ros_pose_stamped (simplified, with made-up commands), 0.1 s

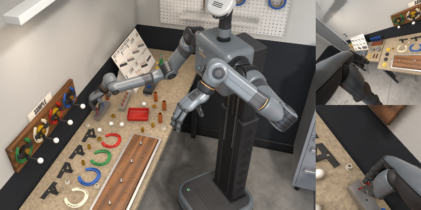R 613 -454 942, -1 -1 -100, 90 -43 -1, 3, tips 17 36 123, 24 55 125, 6 55 124, -13 40 64. L 472 380 1431, 0 0 -100, -100 0 0, 96, tips 17 13 122, 29 -106 123, 6 -107 125, -18 -107 121. Base. Camera 1005 1250 2318, -33 -71 -63, -89 45 -3
right_pose: {position: {x: 0.6131, y: -0.4537, z: 0.9424}, orientation: {x: 0.846, y: 0.533, z: -0.006, w: 0.001}}
right_gripper: {position: 0.0025}
right_thumb: {thumb_x: 0.0167, thumb_y: 0.0358, thumb_z: 0.1235}
right_index: {index_x: 0.0241, index_y: 0.0545, index_z: 0.1251}
right_middle: {middle_x: 0.0056, middle_y: 0.0552, middle_z: 0.1242}
right_ring: {ring_x: -0.0131, ring_y: 0.0400, ring_z: 0.0641}
left_pose: {position: {x: 0.4724, y: 0.3805, z: 1.4307}, orientation: {x: 0.707, y: -0.707, z: 0.000, w: 0.000}}
left_gripper: {position: 0.0960}
left_thumb: {thumb_x: 0.0169, thumb_y: 0.0127, thumb_z: 0.1219}
left_index: {index_x: 0.0291, index_y: -0.1060, index_z: 0.1235}
left_middle: {middle_x: 0.0056, middle_y: -0.1069, middle_z: 0.1246}
left_ring: {ring_x: -0.0180, ring_y: -0.1070, ring_z: 0.1210}
base: {forward: 0.0000, left: 0.0000, turn_left: 0.000}

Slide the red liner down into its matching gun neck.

right_pose: {position: {x: 0.6129, y: -0.4537, z: 0.9426}, orientation: {x: 0.846, y: 0.533, z: -0.006, w: 0.001}}
right_gripper: {position: 0.0000}
right_thumb: {thumb_x: 0.0183, thumb_y: 0.0492, thumb_z: 0.1189}
right_index: {index_x: 0.0232, index_y: 0.0466, index_z: 0.1221}
right_middle: {middle_x: 0.0056, middle_y: 0.0494, middle_z: 0.1218}
right_ring: {ring_x: -0.0131, ring_y: 0.0400, ring_z: 0.0611}
left_pose: {position: {x: 0.4721, y: 0.3807, z: 1.4308}, orientation: {x: 0.707, y: -0.707, z: 0.000, w: 0.000}}
